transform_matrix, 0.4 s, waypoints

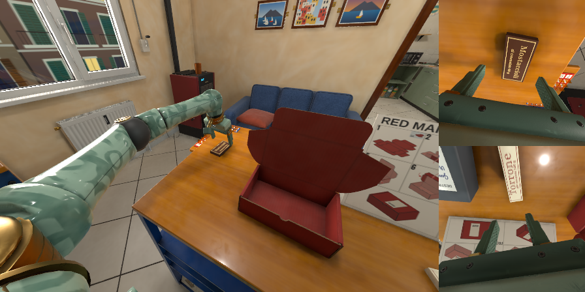R 496 -343 149, 31 5 -95, -32 95 -6, 49. L 691 344 67, 30 -4 -95, 11 99 -1, 92. Base. Head 31 35. Camera 181 46 438, 70 43 -57, 52 -85 0
right matrix: -0.896 -0.321 0.308 0.496 -0.323 0.945 0.046 -0.343 -0.306 -0.058 -0.950 0.149; gripper: 0.049
left matrix: -0.948 0.107 0.300 0.691 0.099 0.994 -0.043 0.344 -0.303 -0.011 -0.953 0.067; gripper: 0.092
base: 0.000 0.000 0.000
head: 0.547 0.607

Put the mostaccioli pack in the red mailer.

right matrix: -0.896 -0.321 0.308 0.497 -0.323 0.945 0.046 -0.343 -0.306 -0.058 -0.950 0.148
left matrix: -0.949 0.048 0.310 0.699 0.043 0.999 -0.023 0.350 -0.311 -0.009 -0.950 0.018
